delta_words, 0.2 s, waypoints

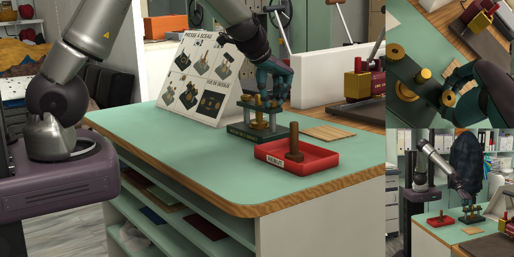R 188 278 1208, -1 100 -1, 78 2 62, 20, tips 13 29 124, 24 64 125, 5 65 125, -10 41 58, -21 41 53. Camera 382, -2 27 96, 100 7 0

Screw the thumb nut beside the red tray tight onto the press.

R up 1 cw 31 close 15t507527490i498488496m500487495r499501499l500501498
